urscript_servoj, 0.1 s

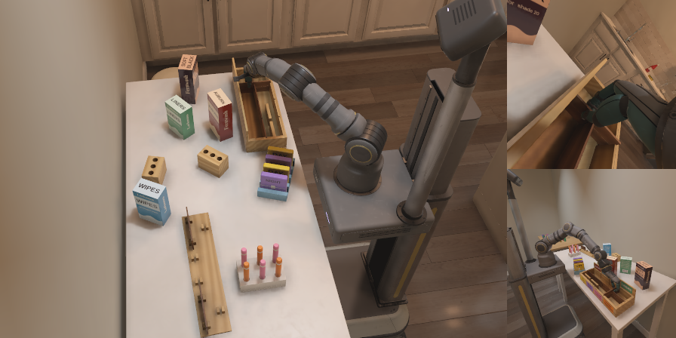R joints 33 56 -40 79 25 20 17, 327 -528 59, -2 -4 -100, 6 -100 4, 0, tips 14 34 104, 17 44 105, 6 44 105. Torso joints 575. Base. Camera 542 996 1373, -10 -64 -76, -99 15 1
servoj([0.5724, 0.9799, -0.6972, 1.3753, 0.4279, 0.3561, 0.3032])
rq_move(255)
set_thumb([0.014, 0.034, 0.104])
set_index([0.017, 0.044, 0.105])
set_middle([0.006, 0.044, 0.105])
set_torso([0.575])
set_base([0.000, 0.000, 0.0000])

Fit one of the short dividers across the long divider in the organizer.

servoj([0.5783, 0.9949, -0.6891, 1.3730, 0.4320, 0.3420, 0.3042])
set_thumb([0.018, 0.064, 0.087])
set_index([0.016, 0.024, 0.094])
set_middle([0.004, 0.033, 0.099])
set_base([0.000, 0.000, -0.0001])
